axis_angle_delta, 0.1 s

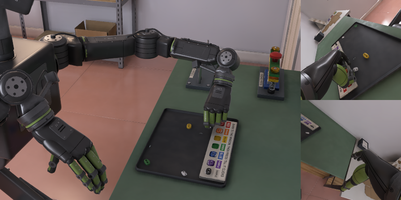R 384 -273 211, 0 0 -100, 100 0 0, 96, tips 15 -12 123, 21 106 124, 4 106 125, -13 107 122, -28 104 102. L 562 276 17, 1 -3 -100, 7 100 -3, 7, tips 17 -31 106, 18 -63 108, 7 -43 74, -10 -40 66, -22 -39 59. Base. Camera 745 -843 789, -28 81 -52, 94 33 0

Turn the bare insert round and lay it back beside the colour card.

right position: -0.1 0.0 0.0; rotation: 0.57 -0.82 0.10 0.1
left position: 0.4 0.8 -0.3; rotation: 0.00 0.03 -1.00 2.5; gripper: 0.7; thumb: 0.0 0.0 0.0; index: -0.1 0.0 0.0; middle: 0.0 0.0 0.0; ring: 0.0 0.0 0.0; little: 0.1 0.0 -0.1
base: 0.0 0.0 0.0
